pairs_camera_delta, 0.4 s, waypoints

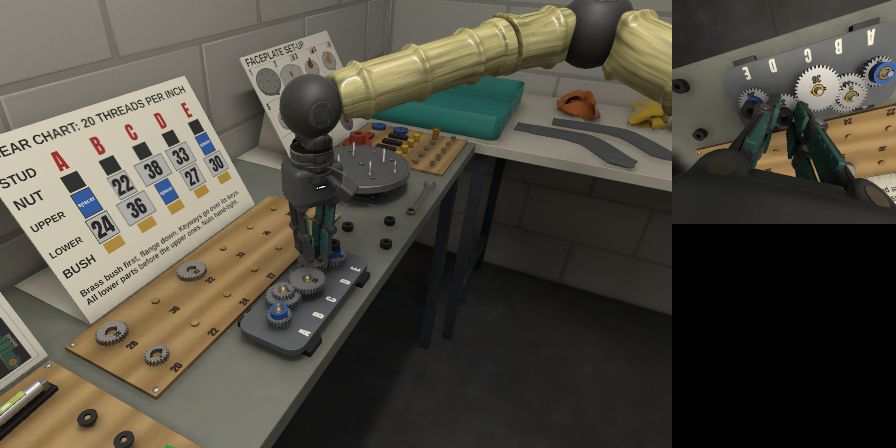R -38 32 766, -1 85 53, -86 26 -44, 19. Camera 509, 1 -85 -53

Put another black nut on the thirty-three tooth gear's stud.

position x=+0 y=+2 z=+1 rotation rx=+0.0 ry=+0.9 rz=+0.5 grip=+10
